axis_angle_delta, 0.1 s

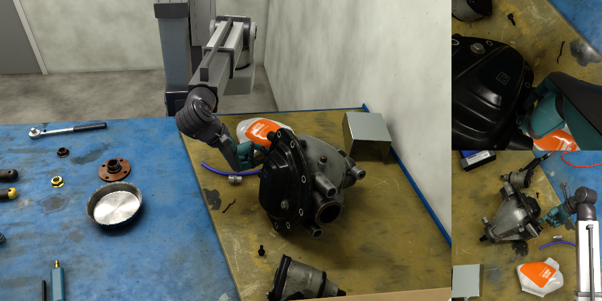R 63 -679 1056, 96 22 -20, -15 -21 -97, 1, tips 15 32 122, 16 61 122, 7 35 81, -8 30 75, -18 32 65. Camera -97 -1334 1703, 6 73 -69, 100 -8 0

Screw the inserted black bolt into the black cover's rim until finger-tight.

position: 0.0 0.0 0.0; gripper: 0.3; thumb: -0.6 -0.1 0.0; index: 0.5 0.1 0.1; middle: 0.0 0.0 0.0; ring: 0.0 0.0 0.0; little: 0.0 0.0 0.0
